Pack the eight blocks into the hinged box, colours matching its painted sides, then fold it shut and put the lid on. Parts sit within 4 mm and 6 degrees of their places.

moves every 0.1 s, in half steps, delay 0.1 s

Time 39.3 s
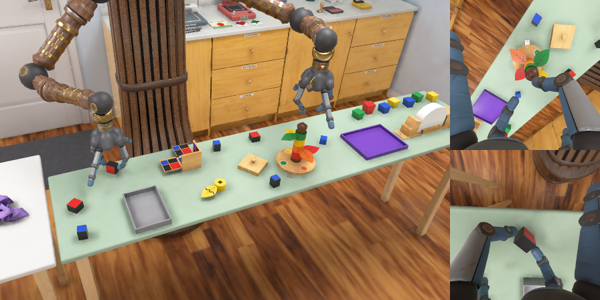C538 R395763558500600500595500469050t500464679i644500659m500534679r355500658e310700619 L590706582500600499405500469047t500533679i646500657m500467678r354500657e587654686

R500500500502502501500t500505500m500495500
R500500500502504501500t500505500m500495500
Rt500505500m500495500
Rt500505500m500495500
R499498502t500502499m500498499
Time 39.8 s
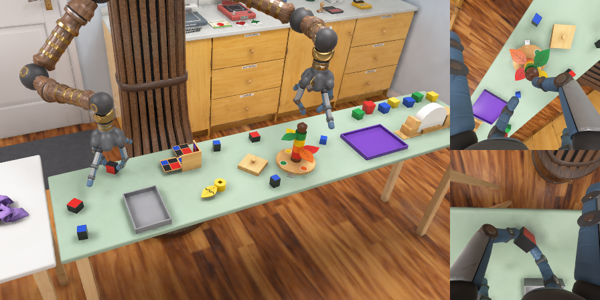C538 R395763558500600500594501467038t500471679i643500660m500529679r354500657e310701619 L590706582500600499405500469047t500533679i646500657m500467678r354500657e587654686

Rt500504498i501500499m500494497r503500503
Rt500507496i497500502m500489494r507500506
Rt500508496i493500506m500488494
R502494501i492500506m500489495r508500506
R510474506499504497500i494500504r508500506
R525454512498510496500i495500503r508500506e501486475
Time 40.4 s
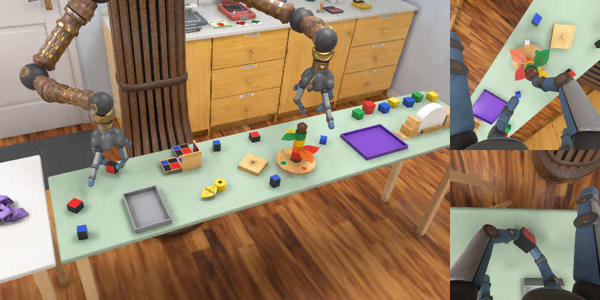C538 R395763558500600500594501467035t500472678i636500666m500527678r361500663e310701619 L590706582500600499405500469047t500533679i646500657m500467678r354500657e587654686

R556454523496522495500i493500504r508500505e514488464
R586462531492532493500i492500505r508500505e540510470
R601468537492536491500i492500505r508500505e549512464
R603468538492536491500i493500504r508500505e553512461
R603466538492536491500r508500505e558508455
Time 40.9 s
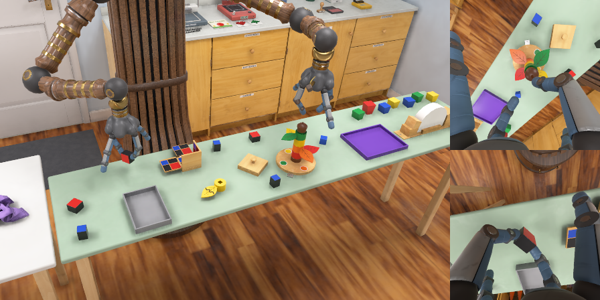C538 R413752564505600495584493446035t500472678i625500673m500527678r373500671e317701612 L590706582500600499405500469047t500533679i646500657m500467678r354500657e587654686

R603466538493536489500e562498445
R601468537493536489500i498500501r503500501e570498446
R601470537490536490500e577492443
R600470539490536490500e581482436
R593470535493532489500i498500501r503500501e581470431
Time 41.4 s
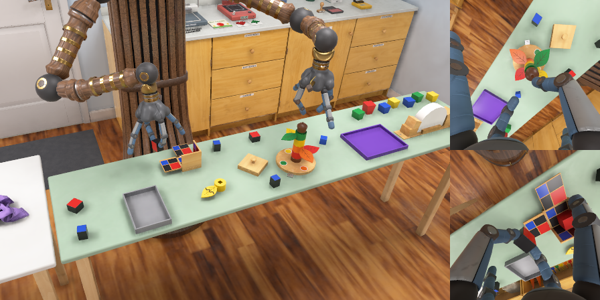C538 R442743574509598484559481422035t500472678i620500675m500527678r381500676e335701597 L590706582500600499405500469047t500533679i646500657m500467678r354500657e587654686

R572476528494526490500e566466441
R549482519497518494500e548470456
R522490510498508496500e525482477
R502496504499502497500e506494494
hold
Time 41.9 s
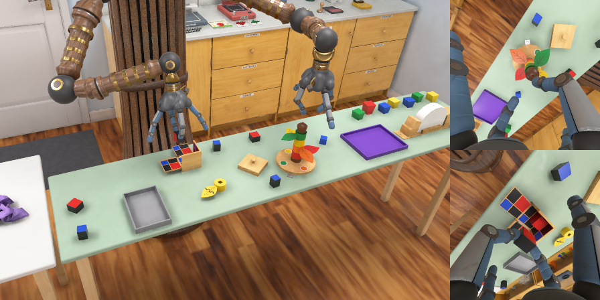C538 R460737580510597476540474412035t500472678i619500676m500527678r384500677e352694584 L590706582500600499405499469047t500533679i646500657m500467678r354500657e587654686

hold
hold
hold
hold
hold
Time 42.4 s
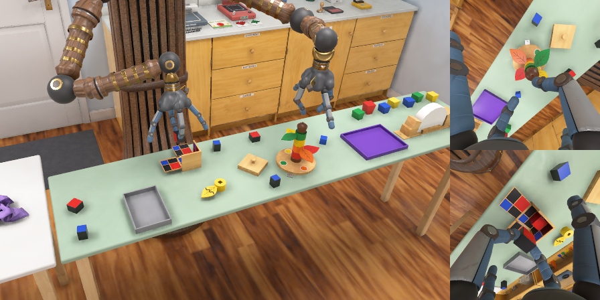C538 R460737580511597477540474412035t500472678i619500676m500527678r384500677e351694584 L590706583500600499405499469047t500533679i646500657m500467678r354500657e587654686

hold
R497524498
R498550496
R499564495
R499566495501500498500e489512515
R500558496
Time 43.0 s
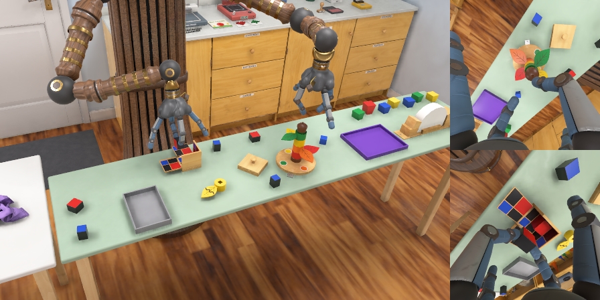C538 R460747579511597477540474412035t500472678i619500676m500527678r384500677e350697587 L590706583500600499405499469047t500533679i646500657m500467678r354500657e587654686

R502544492
R503530495
R501518498t500505498m500492497
R500508500t500502499m500497499
Rt500499501m499500500
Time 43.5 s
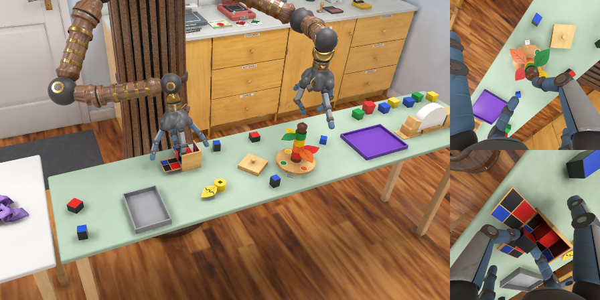C538 R461758577511597477540474412035t500473678i619500676m500528678r384500677e349699589 L590706583500600499405499469047t500533679i646500657m500467678r354500657e587654686

Rt500498500m499500499
Rt500497500m499501499
Rt500497500m500502499
Rt500496500m500503500
hold
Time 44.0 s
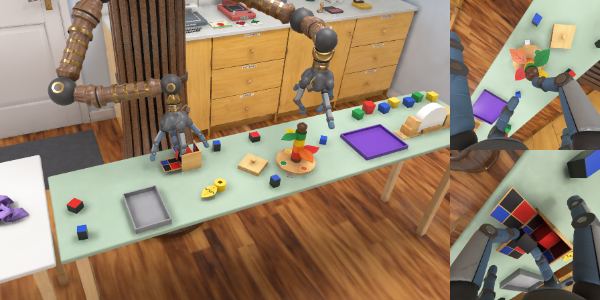C538 R461759577511597477540474412040t500470678i619500676m500530678r384500677e349699589 L590706582500600499405499469047t500533679i646500657m500467678r354500657e587654686

Rt500499500
R497496501
R497494501
R497492501
R496490502498500499500t500501501i527500481m500499501r470500481
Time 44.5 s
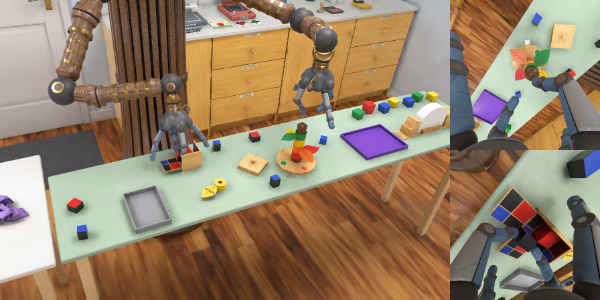C538 R461758577511597477540474412045t500468678i619500676m500532678r384500677e349699589 L590706583500600499405499469047t500533679i646500657m500467678r354500657e587654686

R495494504485500494500t500504501m500497501
R497502505472500488500m500496500
R496504507465500484500t500505500m500495500e477502512
R496502507465500484500t500506500m500494500
R498504503469500486500t500501500
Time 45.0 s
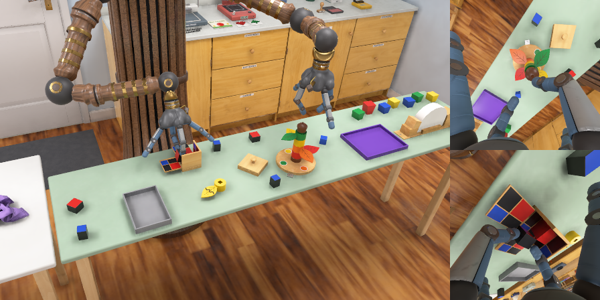C538 R461758577518590461537456418038t500472679i645500658m500529679r355500658e345699591 L590706583500600499405499469047t500533679i646500657m500467678r354500657e587654686

R500504496472500488500t500503498i500500501m500496498r501500500
R505502487480500491500t500506497i497500503m500491495r503500503
R507502481487500495500t500509496i492500506m500488494r508500506
R508502479490500497500i492500506m500488494r508500506
R507502481493500496500i492500506r509500508
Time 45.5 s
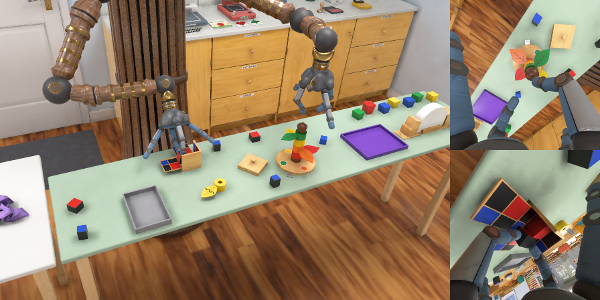C538 R462758574526577442532436430031t500475678i643500660m500527679r356500660e342701593 L590706583500600499405499469047t500533679i646500657m500467678r354500657e587654686

R502500489i492500506m500486493r506500505
R499500497498500499500i492500505r504500502
Ri492500505r504500503
Ri492500505m499487493r505500503
R496496502500496500500t500504498i495500503m499490495r504500503
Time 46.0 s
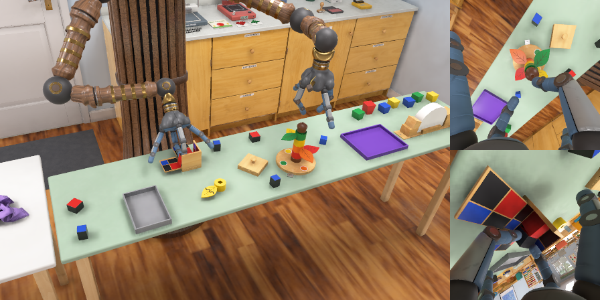C538 R464758571527574439531433432031t500476678i630500669m500527679r370500670e342701593 L590706583500600499405500469047t500533679i646500657m500467678r354500657e587654686

R493474508500482500500t500501499i501500500m500497498r501500500e476464474
R489452512498464499500t500499500i505500497m500501500r497500498e447436465
R485448503500444500500m500502500r496500497e411432486
R486454488502430501500t500498500m500503501r499500499e394438508
R490464478501426498500t500492500i508500495m500507500r493500495e404434507
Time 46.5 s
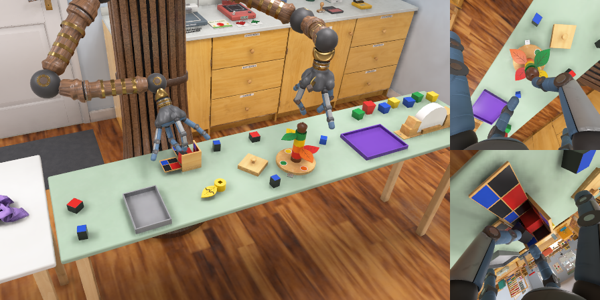C538 R463751573542574448548433443032t500476678i630500669m500527679r374500673e331690589 L590706582500600499405499469047t500533679i646500657m500467678r354500657e587654686

R492474474501428498500t500491501i511500492m500507500r484500488e427424490
R492484477501436498500t500492501i511500491e454420476
R495494481501446498500i508500493r487500490e477418464
R496500484501450498500i506500496m500501500e499416453
R498504487501454498500r495500496e513420450
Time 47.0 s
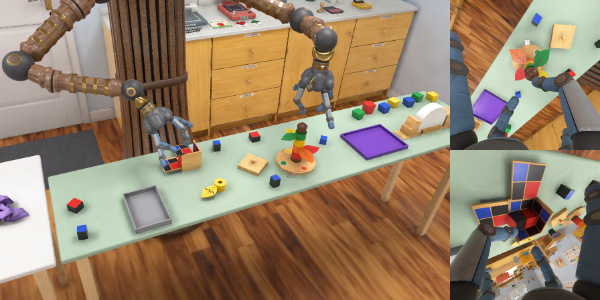C538 R461746569564575482572434481049t500466679i642500660m500535679r362500665e314671586 L590706582500600499405500469047t500533679i646500657m500467678r354500657e587654686

R499508490501464498500i502500499e525424450
R499512495501472498500e539418444
R498514496500474500500r495500496e550412441
R499516495500474500500r496500496e551430451
R499516495500474500500e539470472
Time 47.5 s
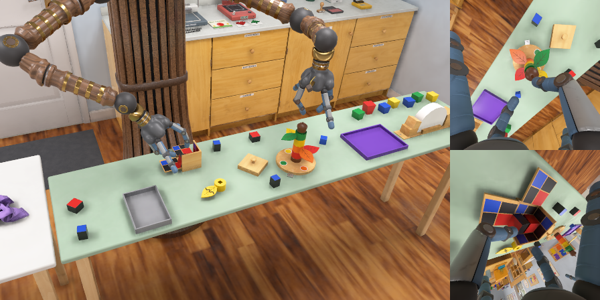C538 R461749567567574505574433506050t500465679i646500657m500535679r357500661e321650573 L590706582500600499405500469047t500533679i646500657m500467678r354500657e587654686

R500520496500470500500r496500497e517528498
R498524499500468500500r495500496e505576519
R499528502500466500500r496500497
R499524502500472500500r499500499
hold
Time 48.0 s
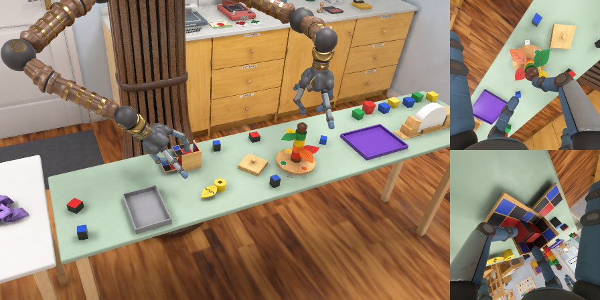C538 R461755566563574524569433527050t500465679i646500658m500535679r353500657e326656572 L590706583500600499405500469047t500533679i646500657m500467678r354500657e587654686

R501502503498498499500
R500498504498500499500
hold
R501498503
R512500507
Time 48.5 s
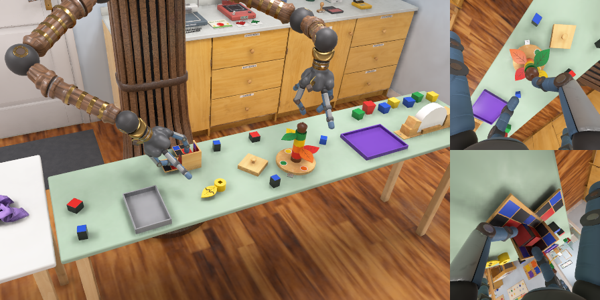C538 R461757567561574527567433531050t500465679i646500658m500535679r354500657e327660573 L590706583500600499405500469047t500533679i646500657m500467678r354500657e587654686

R517502510
R514502508
R509500505
R506498506
R504498505
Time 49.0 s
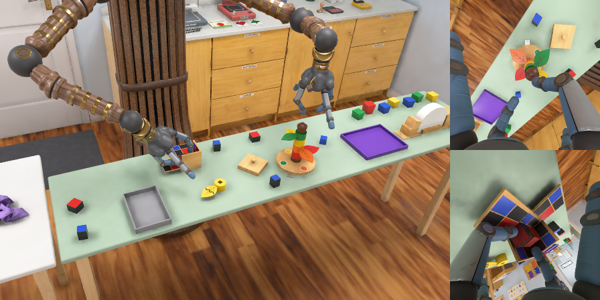C538 R465757568561574527568433531050t500465679i646500658m500535679r354500657e330660572 L590706582500600499405500469047t500533679i646500657m500467678r354500657e587654686

hold
hold
R473490491500502504500t500498500m500502500e490482497
R445480480501506510500t500497500m500503500e470462499
R414482469501514514500e457444503
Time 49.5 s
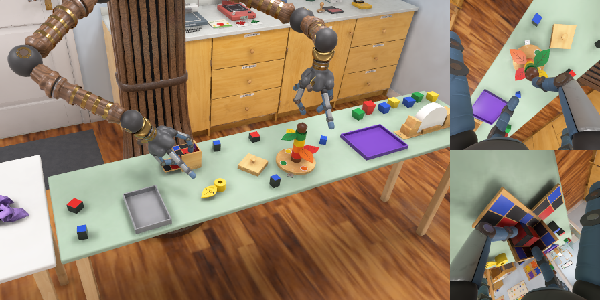C538 R464757567560575527569434530050t500465679i646500658m500535679r354500657e329658571 L590706582500600499405500469047t500533679i646500657m500467678r354500657e587654686

R391490460501522522500e453430505
R383492455502524524500e454428508
R383492455502524524500e460430509
R384494454503524527500e471432506
R387494448503524527500e478436506
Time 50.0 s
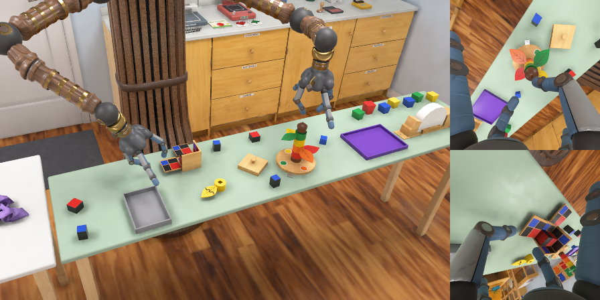C538 R435754556549585517584448514056t500462679i646500658m500538679r354500657e316639574 L590706583500600499405500469047t500533679i646500657m500467678r354500657e587654686

R391494441503526527500e486446504
R395494430506526526500e495462501
R404494419508524526500e508476493
R410494411511524525500e523482483
R414496409511524525500e530488480
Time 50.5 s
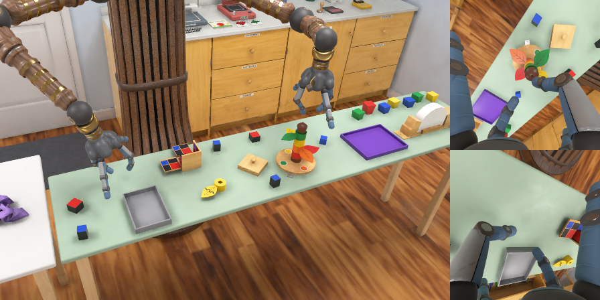C538 R404753538531594512595470490056t500462679i646500658m500538679r354500657e311625576 L590706582500600499405500469047t500533679i646500657m500467678r354500657e587654686

R417494408509524524500e537498475
R420494407509524524500e543504474
R422494411510524522500e548512472
R437494429508518518500e548516472
R456496452505512515500
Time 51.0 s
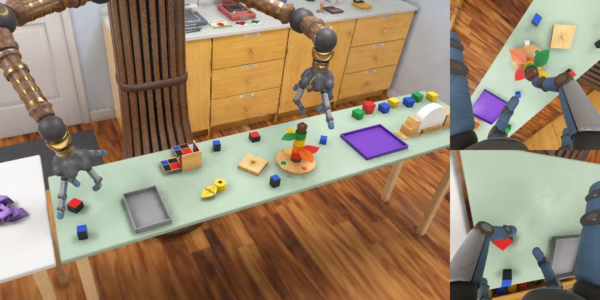C538 R380752512513598518593493465056t500462679i646500658m500538679r354500657e319625571 L590706582500600499405500469047t500533679i646500657m500467678r354500657e587654686

R478500478502506508500
hold
hold
hold
hold
